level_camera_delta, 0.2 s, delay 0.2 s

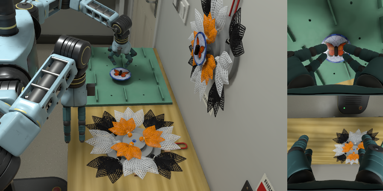R -121 624 649, 0 100 0, -16 0 99, 112, tips 19 -66 131, 19 66 131, -19 66 131, -19 -66 131. L -13 830 1291, 5 97 23, 98 0 -19, 28, tips 19 22 109, 19 -22 109, -19 -27 131, -19 27 131. Base. Camera 926, 7 62 78, 99 -11 0

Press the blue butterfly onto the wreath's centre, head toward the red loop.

R500500500500500500500 L503534499501499500499t500500500i500501500m500500500r500500500 B500500500
